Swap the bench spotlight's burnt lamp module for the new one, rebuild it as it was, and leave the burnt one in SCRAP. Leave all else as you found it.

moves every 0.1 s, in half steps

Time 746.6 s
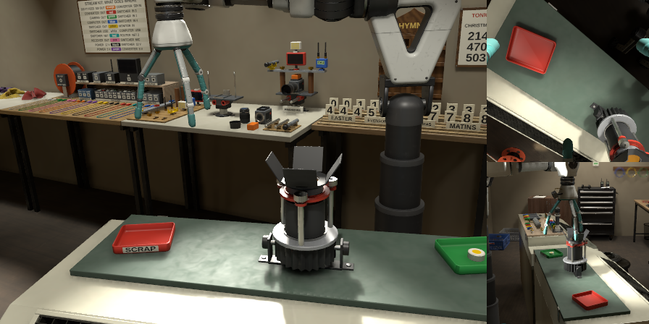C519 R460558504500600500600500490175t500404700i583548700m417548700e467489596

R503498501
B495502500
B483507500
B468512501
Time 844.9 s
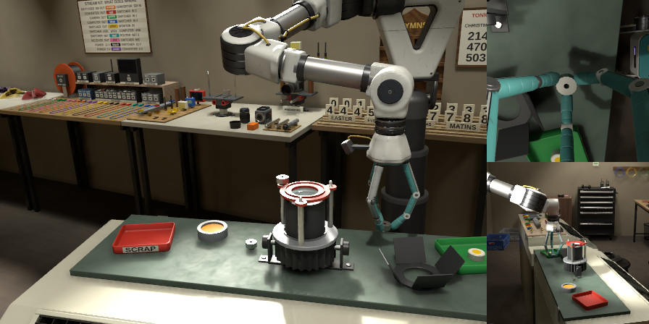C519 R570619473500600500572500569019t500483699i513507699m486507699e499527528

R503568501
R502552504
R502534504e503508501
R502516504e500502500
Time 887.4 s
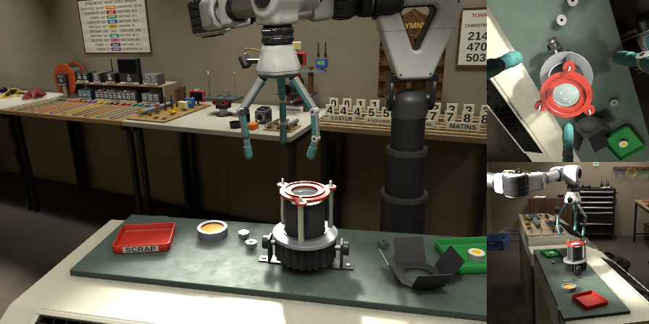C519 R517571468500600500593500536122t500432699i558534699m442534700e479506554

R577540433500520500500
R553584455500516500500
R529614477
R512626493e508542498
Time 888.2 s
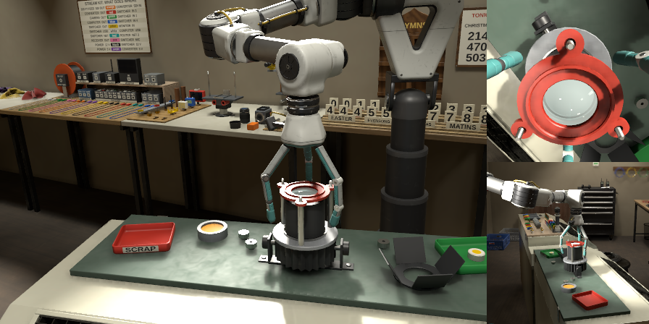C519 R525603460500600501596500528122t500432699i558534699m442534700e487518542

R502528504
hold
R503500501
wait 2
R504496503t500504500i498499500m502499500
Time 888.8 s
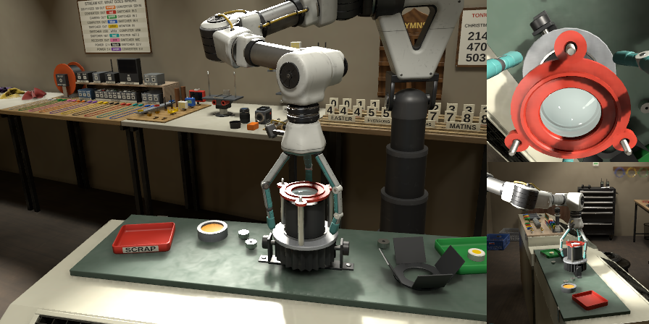C519 R525606460500600500596500528122t500432699i558534699m442534700e487520542

R506496503t500509500i493496500m507496500
Rt500513500i490494500m510494500
R504498503t500513500i490494500m510494500
Rt500513500i489494500m510494500
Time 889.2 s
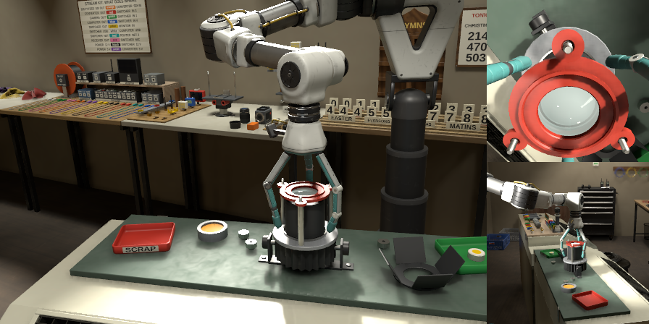C519 R526605460500600500596500528098t500446699i549528699m451528700e487520542

Rt500512500i489494500m510494500
Rt500512500i490494500m510494500
Rt500505500i491494500m510494500
Ri496497500m503498500
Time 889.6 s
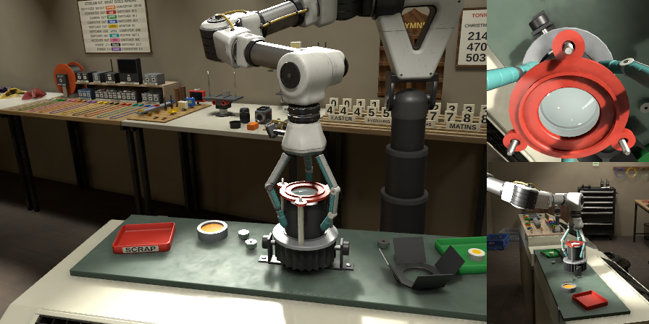C519 R526606460500600500596500528076t500457699i539523700m462522700e487520542

R503496501t500509499i487492498m510494498
R503486501t500516497i480488496m518490496
R503470501t500517497i478487496m520489496
R503436501i479487495
R504404503
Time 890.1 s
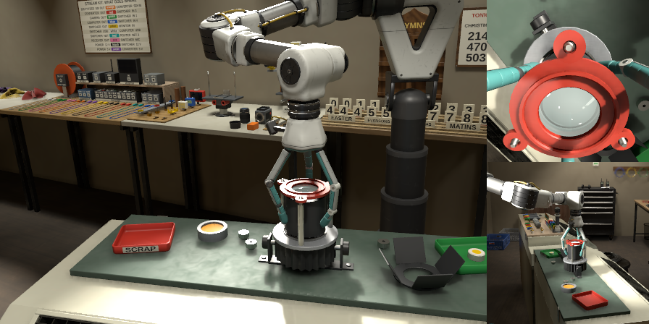C519 R526602460500600500596500528074t500458699i538523700m462522700e487519542

R504376503i479486495
R502364504
R498356501e494448497
R489364504e492450502
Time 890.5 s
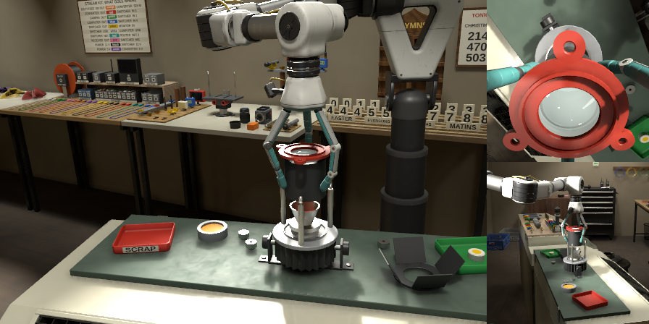C519 R526585460500600500596500528074t500458699i538522699m462522700e485512543

R456394508e486458517
R418434513e480474534
R390480515e474484548
R376516516
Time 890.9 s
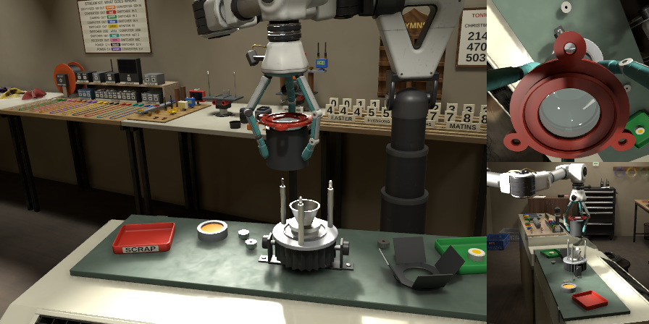C519 R515569461500600500596500528074t500458699i538522699m462522700e482506547

R376540516
R381554515
R391568514
R402582513
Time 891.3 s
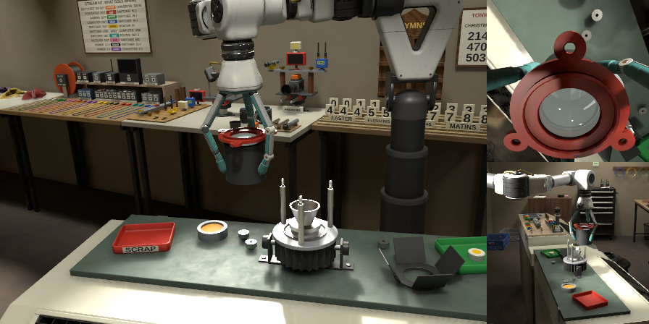C519 R495578463501600500596499528074t500458699i538522699m462522700e479508554

R423598510
R449614507
R473624505
R491628505m520490496e510538490
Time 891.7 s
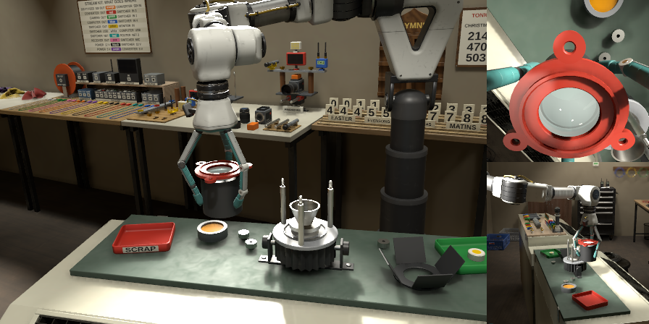C519 R484596464501600501596499528074t500458699i538522699m462522700e479513556

R500628504e513538486
R502624504e516542484
R504604503e516538480
R504576503
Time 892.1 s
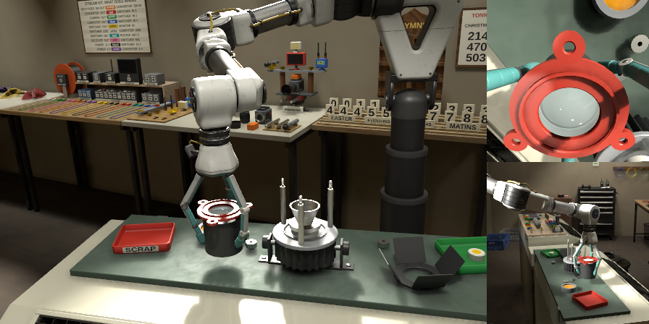C519 R483618464500600501596500528074t500458699i539522699m463522700e482519553

R504546503
R504524503
R504508503
hold
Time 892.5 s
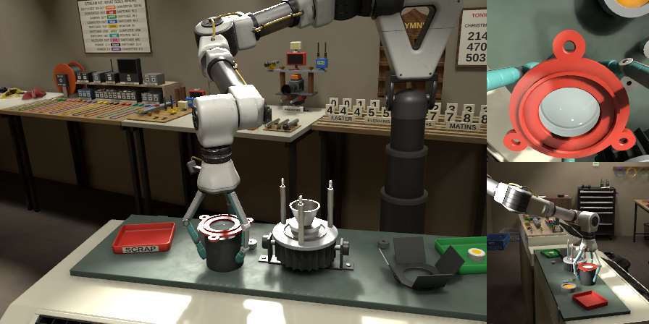C519 R483624464500600500596500528074t500458699i539522699m463522699e483521552

hold
R502500504t500512498i484490497m515492497
Rt500504499i494497499m505497499
Rt500499500i501500500m499500500
Rt500499500i501500500m499501500
Rt500498500i502500500m499501500
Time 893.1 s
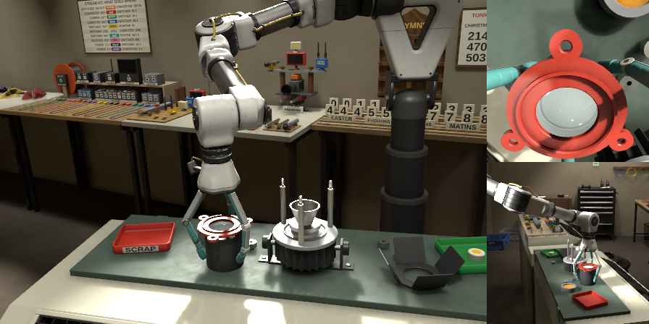C519 R483625464500600500596500528077t500457699i540523699m461523699e483522552

R503496501t500498500i502501500m498501500
R503478501t500494500i504503500m495503500
R503456501t500489500i509506500m491505500
R503418501t500485500i512507500m488507500
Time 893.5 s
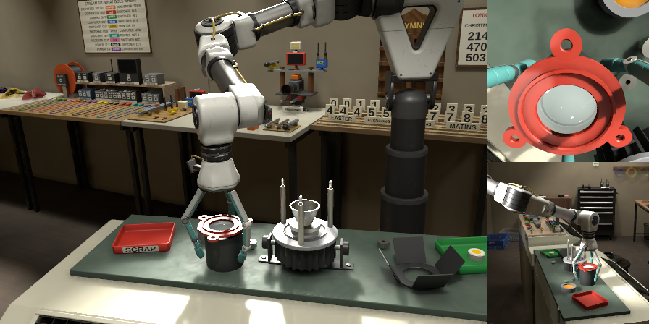C519 R483624464500600500596500528085t500452699i543525699m458525699e482521552

R502388504t500483501i514508500m486508500
R502366504t500487501i510506500m489506500
R504358503
R508356502
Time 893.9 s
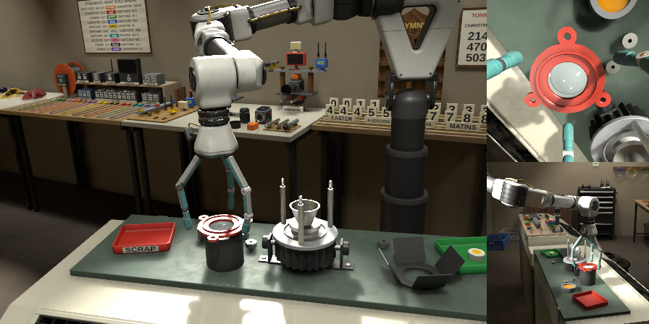C519 R483606464500600500596500528122t500433700i558534700m442534700e480515556

R516358500e493458504
R542372497e497462495
R572388495
R604412493
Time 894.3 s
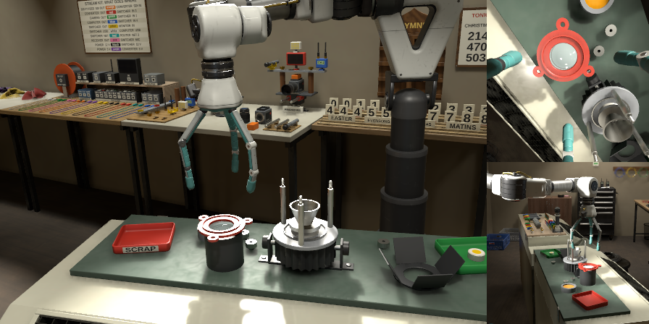C519 R488582464500600500596500528124t500432700i559534699m441534700e479508556

R622432490
R636454489
R637472488
R635502488
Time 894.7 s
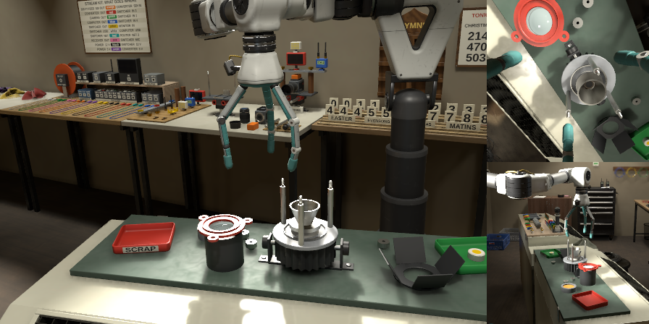C519 R509573462500600500596500528124t500432700i559534699m441534700e481507549

R622534490
R588576495e519526469
R551606497e513536486
R519626501e507542501
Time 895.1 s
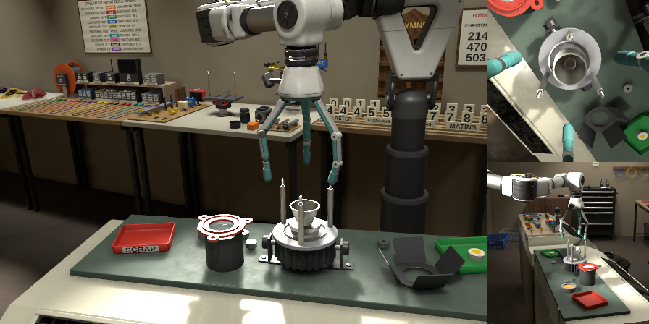C519 R524580460499600500596500528124t500432700i559534699m441534700e485512542

R506628503e508550502
R502608504e506540503
R502578504
R502544504
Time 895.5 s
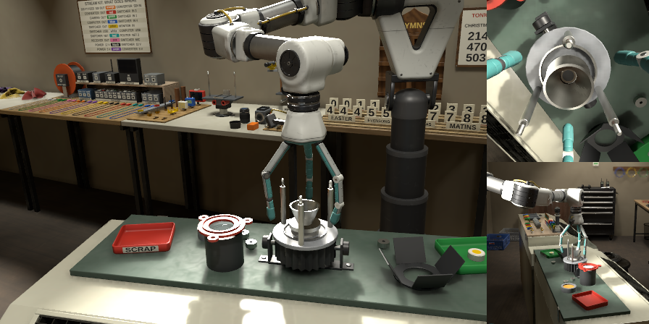C519 R525602460500600501596500528124t500432700i559534699m441534700e487518542

hold
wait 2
R503498501
hold
Rt500504500i495497500m505497500
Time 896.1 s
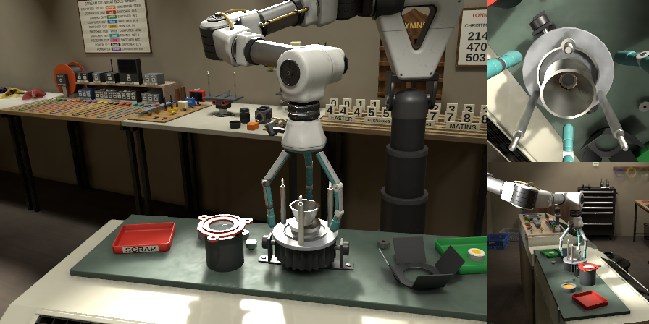C519 R526605460500600500596500528123t500432700i559534699m441534700e487519542

Rt500510500i490494500m510494500
Rt500511500i489494500m510494500
Rt500511500i489494500m510494500
Rt500511500i490494500m510494500
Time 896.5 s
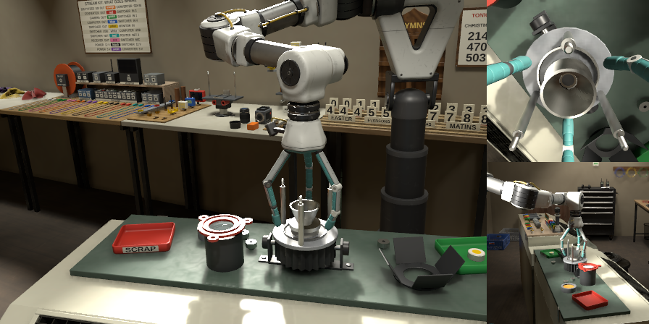C519 R526605460500600500596500528095t500445700i546527699m454527699e487519542

Rt500511500i490494500m510494500
Rt500511500i490494500m510494500
Rt500512500i490494500m510494500
Rt500512500i490494500m510494500
